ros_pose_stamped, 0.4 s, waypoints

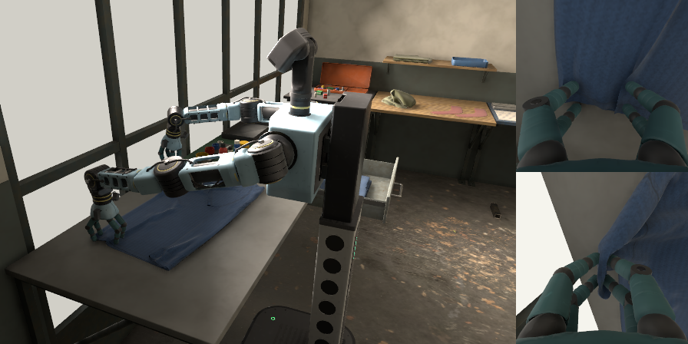R 661 -205 857, 25 -7 -97, -94 23 -26, 0, tips 19 -8 132, 19 8 132, -19 6 133, -19 -9 133. L 631 238 758, -1 1 -100, -99 -16 1, 62, tips 19 39 131, 19 -39 131, -19 -39 131, -19 39 131. Base. Camera -223 1137 1512, 31 -86 -40, -94 -35 3
right_pose: {position: {x: 0.6615, y: -0.2052, z: 0.8566}, orientation: {x: -0.610, y: 0.781, z: -0.105, w: 0.079}}
right_gripper: {position: 0.0000}
right_thumb: {thumb_x: 0.0191, thumb_y: -0.0077, thumb_z: 0.1323}
right_index: {index_x: 0.0186, index_y: 0.0077, index_z: 0.1325}
right_middle: {middle_x: -0.0186, middle_y: 0.0064, middle_z: 0.1328}
right_ring: {ring_x: -0.0186, ring_y: -0.0091, ring_z: 0.1326}
left_pose: {position: {x: 0.6311, y: 0.2380, z: 0.7581}, orientation: {x: -0.762, y: 0.648, z: 0.005, w: 0.001}}
left_gripper: {position: 0.0623}
left_thumb: {thumb_x: 0.0188, thumb_y: 0.0394, thumb_z: 0.1308}
left_index: {index_x: 0.0186, index_y: -0.0392, index_z: 0.1309}
left_middle: {middle_x: -0.0186, middle_y: -0.0391, middle_z: 0.1309}
left_ring: {ring_x: -0.0186, ring_y: 0.0390, ring_z: 0.1306}
base: {forward: 0.0000, left: 0.0000, turn_left: 0.000}

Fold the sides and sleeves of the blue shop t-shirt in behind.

right_pose: {position: {x: 0.6607, y: -0.2050, z: 0.8567}, orientation: {x: -0.610, y: 0.781, z: -0.105, w: 0.080}}
right_gripper: {position: 0.0003}
right_thumb: {thumb_x: 0.0190, thumb_y: 0.0250, thumb_z: 0.1104}
right_index: {index_x: 0.0186, index_y: -0.0360, index_z: 0.0956}
right_middle: {middle_x: -0.0186, middle_y: -0.0369, middle_z: 0.0952}
right_ring: {ring_x: -0.0186, ring_y: 0.0339, ring_z: 0.0966}
left_pose: {position: {x: 0.6235, y: 0.2395, z: 0.7572}, orientation: {x: -0.745, y: 0.667, z: 0.006, w: 0.001}}
left_gripper: {position: 0.0745}
left_thumb: {thumb_x: 0.0188, thumb_y: 0.0455, thumb_z: 0.1308}
left_index: {index_x: 0.0186, index_y: -0.0453, index_z: 0.1309}
left_middle: {middle_x: -0.0186, middle_y: -0.0451, middle_z: 0.1309}
left_ring: {ring_x: -0.0186, ring_y: 0.0450, ring_z: 0.1306}
base: {forward: 0.0004, left: 0.0002, turn_left: 0.000}
